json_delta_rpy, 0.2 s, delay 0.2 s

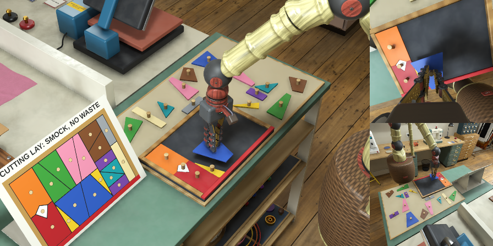R 478 287 95, 1 0 -100, -20 -98 -1, 12. Base. Camera -300 1231 1354, 50 -52 -69, -73 -69 -1

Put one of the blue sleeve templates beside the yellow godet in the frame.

{"arm": {"position": {"x": -0.5, "y": -0.2, "z": 0.1}, "grip": 0.00}}
